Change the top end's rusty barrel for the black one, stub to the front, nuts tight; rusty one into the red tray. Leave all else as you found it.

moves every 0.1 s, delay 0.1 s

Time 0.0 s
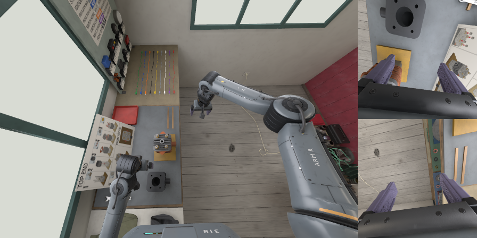C566 R533677338500600500400500498094e579581289 L448683257500600500400500498094e430644170 E498566

hold
R500497500 L500497500
R500490500e500491500 L500490500e500491500
R500482500e500482500 L500482500e500482500
R500476501e500477500 L500477501e500478500
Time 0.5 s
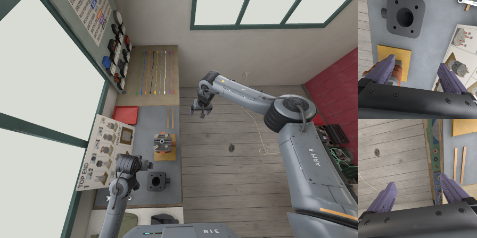C566 R533676338500600500400500497094e580581289 L449682256500600500400500497094e431645169 E498566

R500475500e501477500 L500475500e500479501
R500477500e500478500 L500477500e500479501
R500481500e499480500 L500481500e500479500
R500487500e498483500 L500487500e500479499
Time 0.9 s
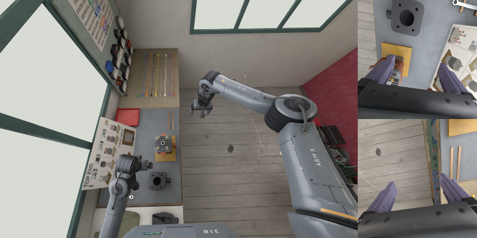C566 R536675337500600500400500498094e583581288 L452681256500600500400500497094e434645169 E498566

L500494500
hold
hold
hold
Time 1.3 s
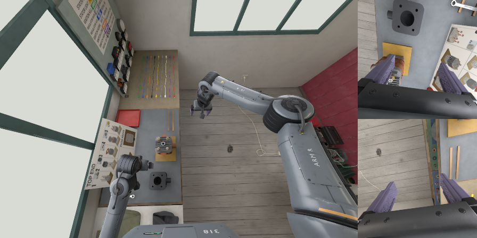C566 R536678338500600500400500498094e582581288 L451683257500600500400500498094e432644170 E498566

R500499500
hold
B501498504
B502494510
B504490517
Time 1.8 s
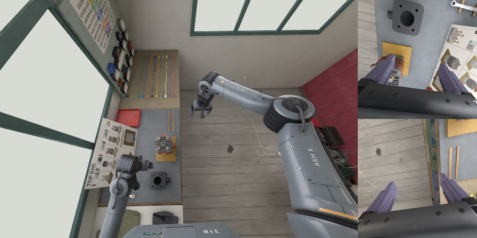C566 R536678338500600500400500498094e582581288 L451683257500600500400500498094e432644170 E498566

B506486524
B507482530
B509478536
B511475542
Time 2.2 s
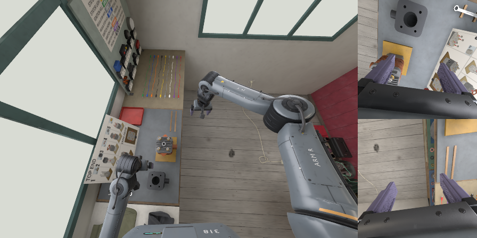C565 R534677342500600500400500496094e581580292 L450682259500600500400500496094e432644172 E498566

B512472548
B513469553
B515466558
B516463563
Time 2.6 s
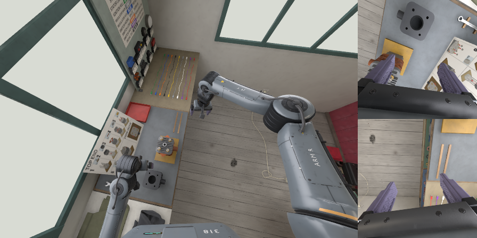C566 R537681338500600500400500495094e585584288 L454686255500600500400500495094e436647169 E498566

B517461567
B519459571
B520457574
B521455577
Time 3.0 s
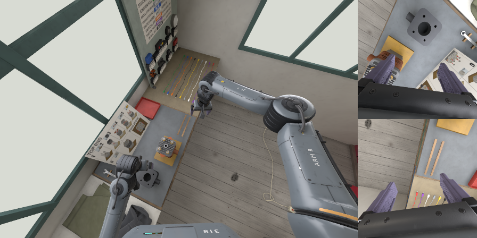C565 R533674342500600500400500495094e581578291 L450680259500600500400500495094e432641172 E498566

B521454580
B522453582
B522452582
B522451583
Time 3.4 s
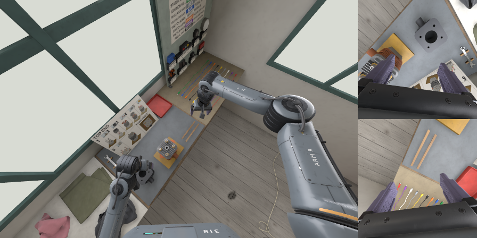C566 R531678341500600500400500494094e579581290 L449684257500600500400500494094e431645170 E498566

B523452584
B523452583
B522452582
B521453581
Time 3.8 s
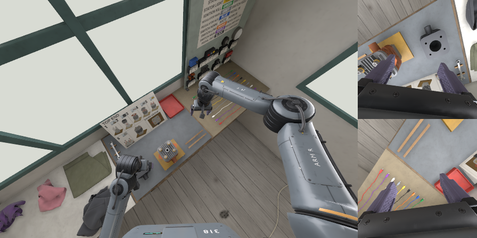C566 R532679337500600500400500495094e580583286 L449685254500600500400500495094e430646167 E498566

B521454579
B521456577
B520458574
B518459570
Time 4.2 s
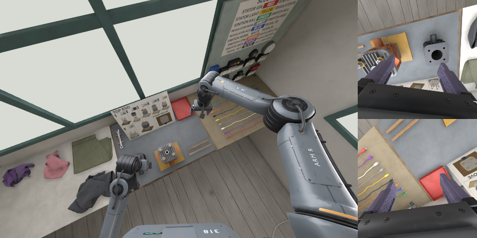C566 R537676340500600500400500495094e585579289 L455681257500600500400500494094e436643170 E498566

B517461566
B516464562
B515467557
B513470552
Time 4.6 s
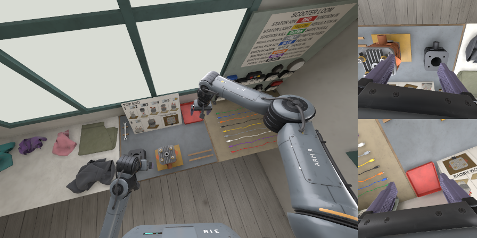C566 R535678339500600500400500496094e582581288 L452683257500600500400500496094e433645170 E498566

B512473546
B510476541
B508479535
B507483529
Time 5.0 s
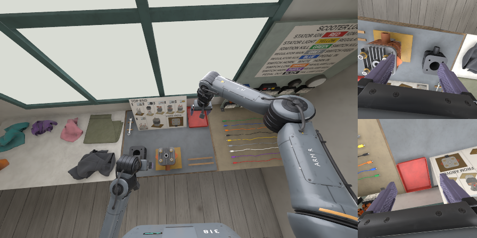C566 R533678336500600500400500496094e580582287 L450684254500600500400500495094e432645166 E498566

B505487522
B503491515
B502495508
B501498504
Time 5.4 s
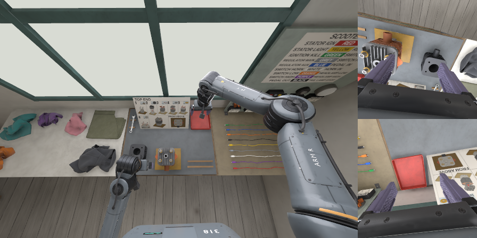C566 R534675334500600500400500497094e581579285 L450681253500600500400500497094e432642165 E498566

B498498505
B495495511
B493492518
B491489525
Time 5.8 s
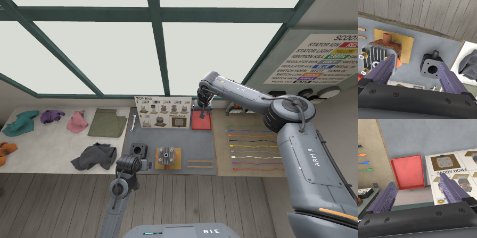C566 R533675334500600500400500497094e581579285 L450681252500600500400500496094e432642165 E498566

B488486532
B485483538
B483480544
B482477549
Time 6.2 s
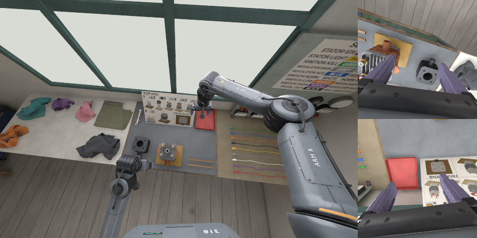C566 R535681338500600500400500496094e582585289 L451687255500600500400500496094e433648170 E498566

B480475554
B478473559
B476471564
B475469569
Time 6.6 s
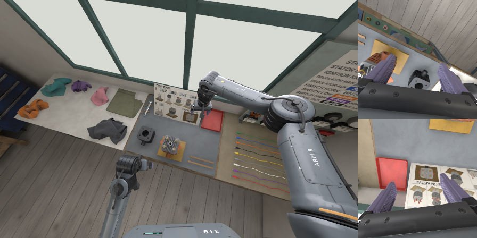C566 R533678337500600500400500495094e582582288 L451684254500600500400500495094e433645169 E498566

B474467573
B473466575
B472465577
B471463580
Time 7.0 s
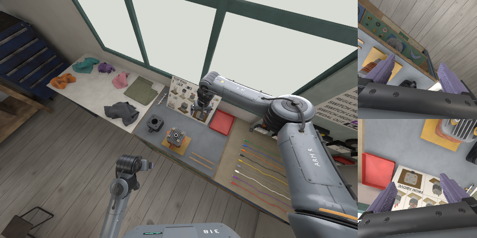C565 R533675340500600500400500494094e582578293 L451680256500600500400500494094e434642172 E498566

B471462582
B470462583
B470462584
B470462584
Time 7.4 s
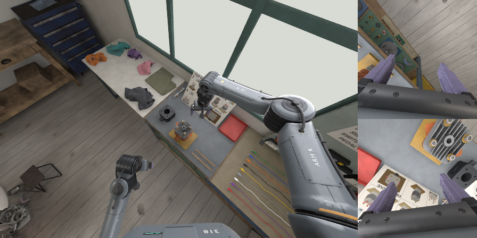C566 R529676337500600500400500494094e578580289 L447682253500600500400500494094e430643169 E498566

B470462583
B471462581
B471463580
B472464578
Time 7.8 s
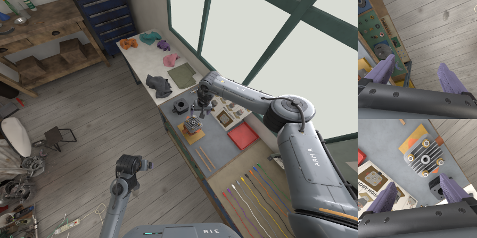C566 R529674335500600500400500494094e578577287 L448679251500600500400500493094e430641167 E498566

B473466575
B474467572
B475469569
B476471564
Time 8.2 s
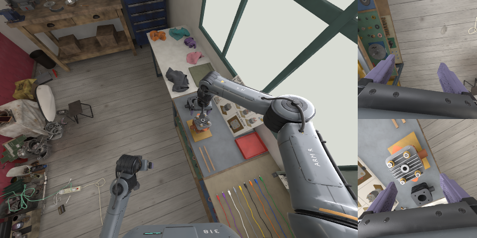C566 R535679341500600500400500494094e584582293 L453684257500600500400500494094e436646172 E498566

B478473560
B480475555
B482478549
B484481544
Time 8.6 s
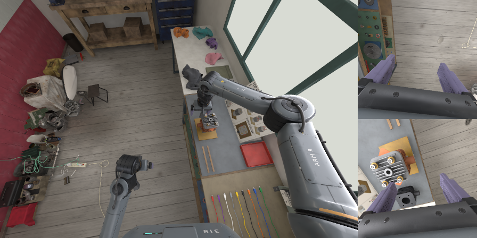C567 R535677334500600500400500496094e583581286 L452683251500600500400500495094e434644166 E498566

B486483538
B488486532
B490489525
B492492519
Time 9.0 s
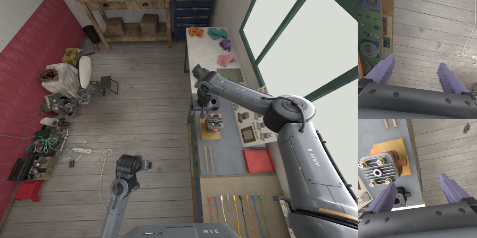C567 R533677335500600500400500497094e580581286 L449683254500600500400500497094e430644167 E498566

B495495512
B498498506
hold
hold
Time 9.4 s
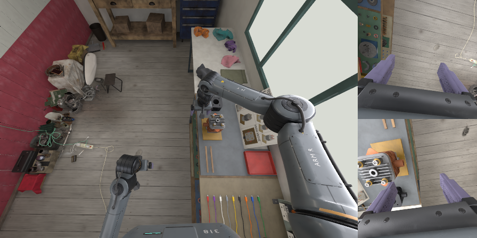C568 R534677334500600500400500497094e581580285 L450682253500600500400500497094e432644166 E498566

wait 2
R499500500
R496501502501500500500
R492501505503499501500
R488502507505499502500
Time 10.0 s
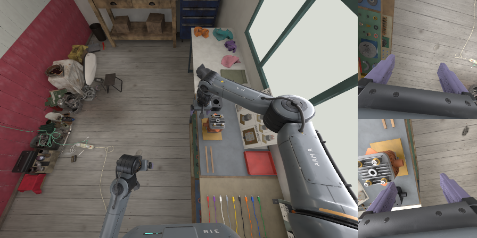C568 R534677335500600500400500498094e580580285 L450683253500600500400500497094e432644166 E498566

R484502509507500503500e500507499
R478502512509500504500e499513498
R475500514511500504500e499512498
R471498516513501505500e498512498
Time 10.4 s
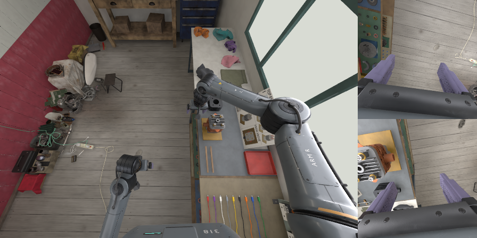C568 R527678339496599511400496497094e580584285 L450682253500600500400500497094e432644166 E498566

R468495519514502506500e497515497
R467492521515504506500e495516497
R467488522516507507500e497516496
R468483523518509508500e498518495
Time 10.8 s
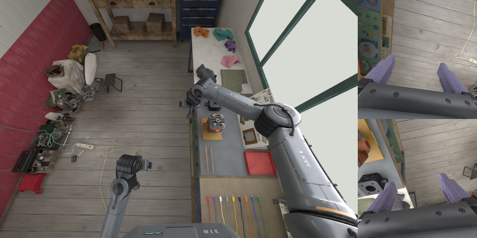C568 R513676347489595531401489499094e578590284 L450683253500600500400500497094e432644166 E498566

R472478523518512508500e497519494
R477474523517515509500e497520493
R484471523517518509500e497522491
R494469520516521509500e497524490
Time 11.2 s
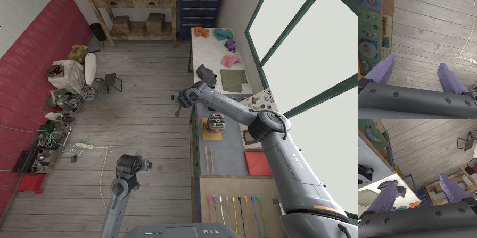C568 R501666357486582556404476512094e576597281 L450682253500600500400500497094e432644166 E498566

R504468516514525509500e497524489
R516470512512529509500e497524488
R527473506509532508500e496523487
R537478501506534506500e495519489
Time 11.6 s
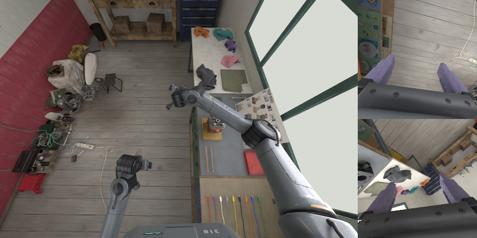C568 R502653364501567574418458539094e575608277 L450682253500600500400500497094e432644166 E498566

R544481496504535501500e493512493
R547484490502536497500
R545486481500536496500
R541492476499536501500
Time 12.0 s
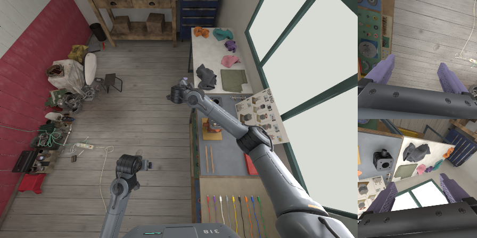C568 R520644363537563568449453572094e572614273 L450683253500600500400500497094e432644166 E498566

R536506481500536513500
R532518488503536522500e503512491
R532523490505537525500e507512489
R532524488505537524500e507513488
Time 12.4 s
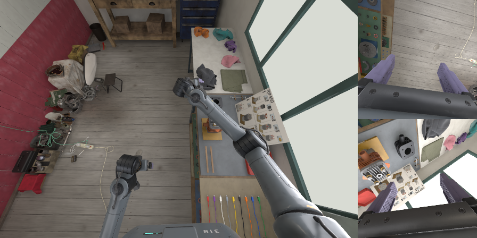C568 R536646355555573541503449586094e571619270 L450683253500600500400500497094e432644166 E498566

R530525486505536522500e506514488
R529525485504536521500e506513488
R527524484504536519500e505512488
R525524484503535517500e505511488
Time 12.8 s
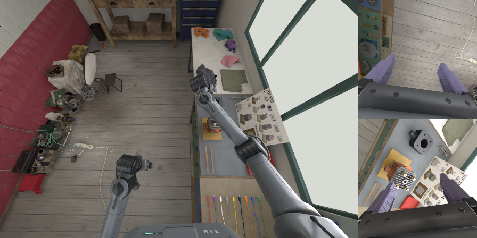C568 R550657349543589518564456564094e573625264 L450682253500600500400500497094e432644166 E498566

R523523483503533516500e505510488
R521521483502531514500e505509489
R519520483502530512500e505508490
R517519484502528511500e504508490
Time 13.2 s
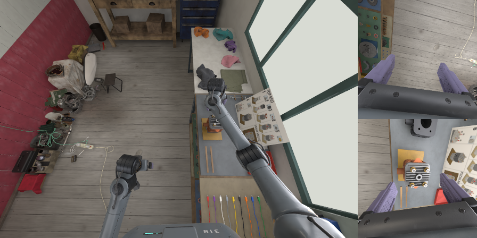C568 R560667341525597505595475520094e575629259 L450683253500600500400500497094e432644166 E498566

R516517486501525510500e504507491
R514515487501523508500e503506492
R512513488501521507500e503505492
R510511490501518506500e503504494
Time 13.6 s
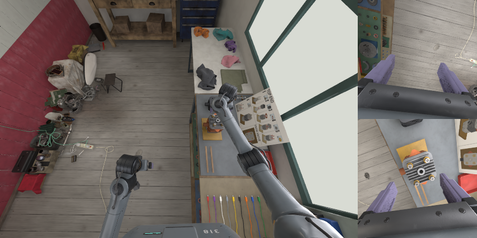C568 R567674335510599500598490481094e577633255 L450682253500600500400500497094e432644166 E498566

R509510491500515505500e503504495
R507508493500512504500e502503496
R505506495500509503500
R503504497500506502500
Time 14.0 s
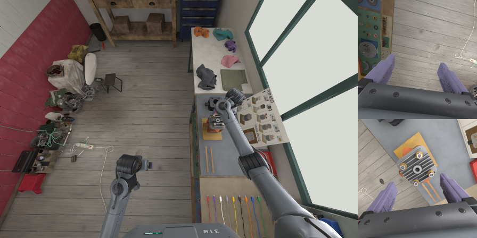C568 R571679331502600500591498458094e578634252 L450682253500600500400500497094e432644166 E498566

R502502498500503500500
R501500499500501500500
hold
hold
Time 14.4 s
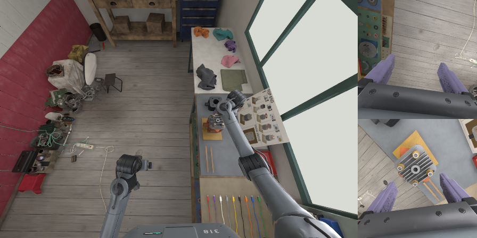C568 R572680330500600500588500452094e579635251 L450682253500600500400500497094e432644166 E498566

R496505497500501500460
R492509494500502500460e494507491
R489512491500502500460
R489513490500503500500
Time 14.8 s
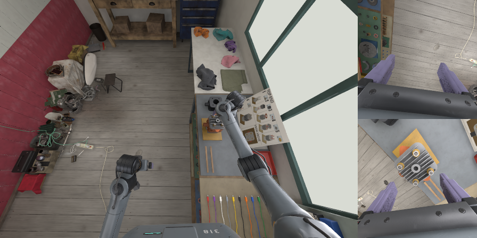C568 R570682329500600500587500451094e577636250 L450682253500600500400500497094e432644166 E498566

R489514490500503500460
R489515490500503499460
R491516493500502500465
R495517496500501500500
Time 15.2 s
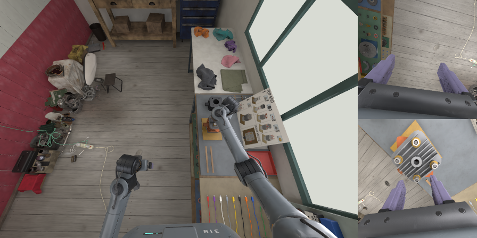C568 R565688324500600500585500447047e574639246 L450682253500600500400500497094e432644166 E498566

R498516498500501500500
R499516499
R500514500
R500511500500500500474
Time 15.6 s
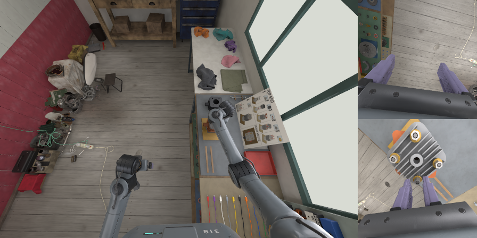C568 R564695323500600500584500446026e567641244 L450682253500600500400500497094e432644166 E498566

R500506500
hold
hold
hold
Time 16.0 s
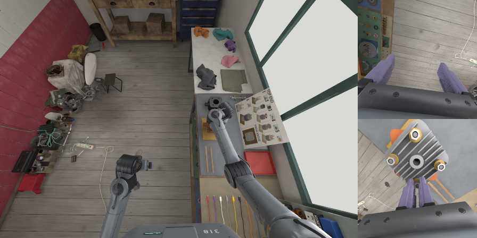C568 R564698323500600500584500446012e564641244 L450682253500600500400500497094e432644166 E498566

hold
R500502500500477500500
R500502500501454500500
R500502499501445500500
R500502499500444500500
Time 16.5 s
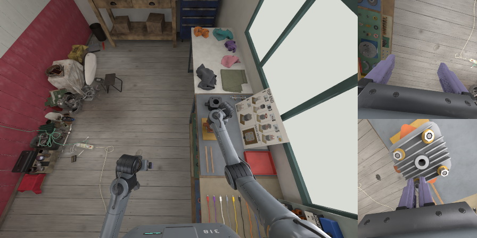C568 R564698323500600500597500477012e564642242 L450682253500600500400500497094e432644166 E498566

R500502499500444500500
R500502499500445500500
R500502500500445500500
R500502500500444500500
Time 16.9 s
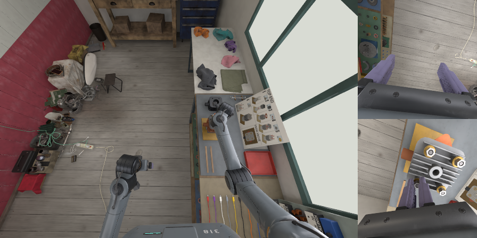C568 R564698323500600500583500556012e565645237 L450682253500600500400500497094e432644166 E498566

R501502500500444500500
R501502500500444500500
R501502500501445500500
R501502500501445500500
